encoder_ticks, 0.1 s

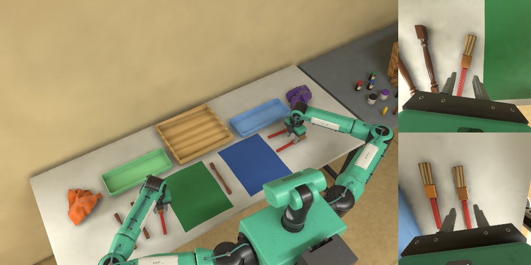R joints 97 70 -100 104 -88 87 -60, 543 -430 53, -1 -1 -100, -100 -8 1, 43. L joints 92 70 -93 119 90 -89 37, 485 353 57, 1 0 -100, -22 -98 0, 41. Torso joints 558. Base. Camera -327 536 1566, 58 -28 -77, -46 -89 -2
3156,2844,912,3235,1043,3037,1360,43,3097,2846,992,3406,3071,1039,2466,41,558,0,0,2048

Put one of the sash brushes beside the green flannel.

3123,2846,898,3238,1021,2998,1362,36,3076,2845,958,3398,3040,1081,2458,36,559,0,0,2048
